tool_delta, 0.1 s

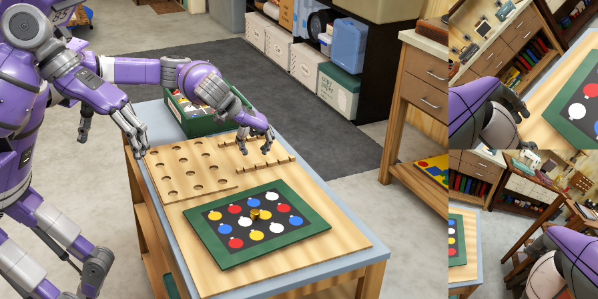R -201 418 700, 0 100 0, 96 0 -29, 96, tips 15 -12 123, 21 106 124, 4 106 125, -13 107 122. L 67 694 1103, 2 99 11, -99 3 -16, 36, tips 15 -22 124, 24 -72 125, 6 -72 125, -10 -40 66. Base. Camera 825, -1 53 85, 100 2 0

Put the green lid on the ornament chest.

R500500500500500500500 L556510494499503485500t500500500i500500500m500500500r500500500
